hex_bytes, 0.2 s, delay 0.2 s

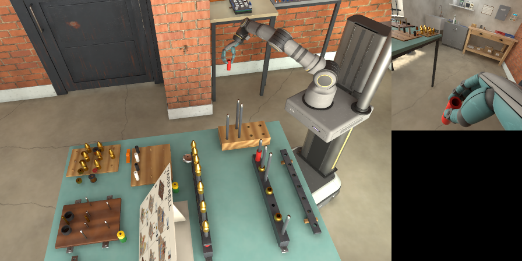R 137 957 1413, 1 87 -50, -100 0 -2, 14, tips 13 26 105, 20 51 105, 5 54 105. Base. Camera 1070, -4 73 68, 100 5 0

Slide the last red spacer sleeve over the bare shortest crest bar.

8037FB7FE800800800FFF80080080080080080080080080087CA35692
